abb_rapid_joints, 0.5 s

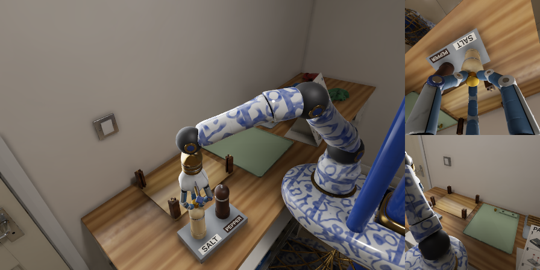R joints -72 38 -21 74 13 70 24, 346 468 203, 2 0 -100, 89 45 2, 20, tips 0 -18 146, 16 8 146, -15 10 146. Torso joints 575. Base. Camera -47 794 812, 59 -58 -56, -72 -69 -6
MoveAbsJ [-71.8,37.9,-21.2,74.2,13.1,69.6,23.8], vmax, fine, tool0;
g_MoveTo 19.6;
Set_thumb [0.0,-18.0,145.7];
Set_index [15.6,8.3,145.7];
Set_middle [-14.8,9.6,145.9];
Set_torso [574.6];
Set_base [0.0,0.0,0.0];

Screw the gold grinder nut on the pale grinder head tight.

MoveAbsJ [-80.0,40.7,-35.6,74.1,22.7,71.5,82.8], vmax, fine, tool0;
g_MoveTo 4.9;
Set_thumb [0.0,-5.3,139.7];
Set_index [-2.7,-0.1,135.7];
Set_middle [0.1,-2.4,135.9];
Set_base [0.1,0.0,0.0];
